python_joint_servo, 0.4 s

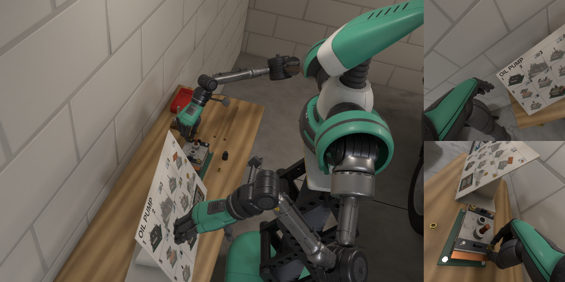R joints 36 47 -46 100 71 -59 -26, 471 -147 86, 0 -1 -100, 51 86 0, 2, tips 16 34 124, 16 59 125, 6 44 72, -10 40 64, -21 39 58. L joints 2 57 41 118 66 -101 4, 372 465 342, 0 0 -100, -100 0 0, 96, tips 15 12 123, 21 -106 124, 4 -106 125, -13 -107 122, -28 -104 102. Torso joints 370. Base. Camera 390 1023 1132, 0 -74 -67, -99 -9 11
right.servo_j([0.628, 0.828, -0.803, 1.739, 1.245, -1.034, -0.457])
right.gripper.move(0.002)
right.move_thumb(0.016, 0.034, 0.124)
right.move_index(0.016, 0.059, 0.125)
right.move_middle(0.006, 0.044, 0.072)
right.move_ring(-0.010, 0.040, 0.064)
right.move_little(-0.021, 0.039, 0.058)
left.servo_j([0.028, 0.987, 0.717, 2.054, 1.154, -1.766, 0.068])
left.gripper.move(0.096)
left.move_thumb(0.015, 0.012, 0.123)
left.move_index(0.021, -0.106, 0.124)
left.move_middle(0.004, -0.106, 0.125)
left.move_ring(-0.013, -0.107, 0.122)
left.move_little(-0.028, -0.104, 0.102)
torso.move(0.370)
base.move(0.000, 0.000, 0.000)

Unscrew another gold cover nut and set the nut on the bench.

right.servo_j([0.813, 0.664, -0.862, 1.399, 1.577, -1.395, -1.269])
right.gripper.move(0.000)
right.move_thumb(0.016, 0.036, 0.124)
right.move_index(0.016, 0.057, 0.124)
right.move_middle(0.006, 0.044, 0.071)
right.move_ring(-0.010, 0.040, 0.063)
right.move_little(-0.022, 0.039, 0.057)
left.servo_j([0.028, 0.987, 0.717, 2.055, 1.155, -1.767, 0.068])
